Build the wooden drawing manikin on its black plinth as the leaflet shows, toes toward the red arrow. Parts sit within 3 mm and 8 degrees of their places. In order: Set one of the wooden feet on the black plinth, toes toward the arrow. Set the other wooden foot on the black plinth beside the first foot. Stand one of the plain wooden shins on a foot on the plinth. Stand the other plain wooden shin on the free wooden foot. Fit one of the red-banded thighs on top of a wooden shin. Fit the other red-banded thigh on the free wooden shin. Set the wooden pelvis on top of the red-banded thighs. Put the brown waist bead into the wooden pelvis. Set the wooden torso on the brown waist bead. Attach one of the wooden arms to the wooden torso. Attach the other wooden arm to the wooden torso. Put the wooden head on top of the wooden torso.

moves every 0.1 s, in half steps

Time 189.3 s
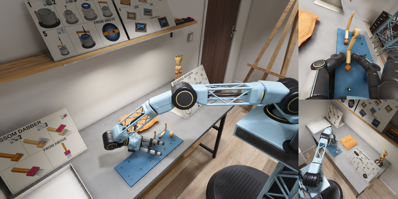C534 R487714439578550538557468425015t500479676i530621660m500517678r470625657e532620428

Rm500495500
Rt500505500m500500499
Rt500503499m500494498r500499501
Rt500507496i500500499m500486494r500494505
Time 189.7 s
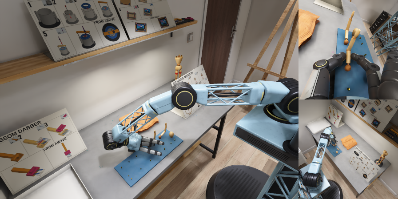C534 R487714439578550538557468425010t500482676i530621660m500516678r470624657e532620428

Rt500511495i500496503m500478491r500493506
Rt500513494i500494505m500478490r500492506
Ri500494504m500479491r500492506
R500492500i500496503r500492506
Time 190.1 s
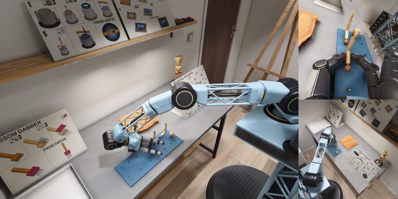C534 R487714439578550538557468425008t500483675i530613667m500514678r470616664e532620428

R500486500i500496502r500492505
R500480500i500495503r500492505
R500480500r500492505
R500486500i500494504r500492505
